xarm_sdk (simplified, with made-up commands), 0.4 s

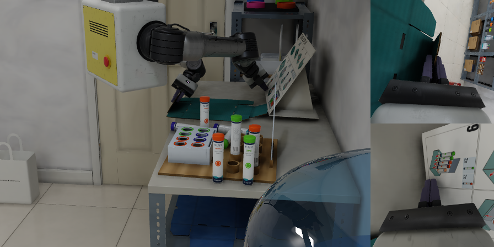R 711 86 912, 68 0 -73, 67 -39 63, 0. L 302 165 896, -72 -21 -66, -65 53 54, 6. Base. Camera -741 -1607 1528, 49 80 -34, 85 -52 0
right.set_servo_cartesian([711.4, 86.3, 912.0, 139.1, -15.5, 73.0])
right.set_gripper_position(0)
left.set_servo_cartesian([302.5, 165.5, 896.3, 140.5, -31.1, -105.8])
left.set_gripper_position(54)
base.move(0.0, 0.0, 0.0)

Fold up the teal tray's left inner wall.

right.set_servo_cartesian([710.5, 84.8, 909.8, 139.3, -15.6, 73.0])
right.set_gripper_position(45)
left.set_servo_cartesian([300.1, 165.0, 894.7, 140.0, -30.8, -104.7])
left.set_gripper_position(0)
base.move(-0.1, 0.0, 0.0)
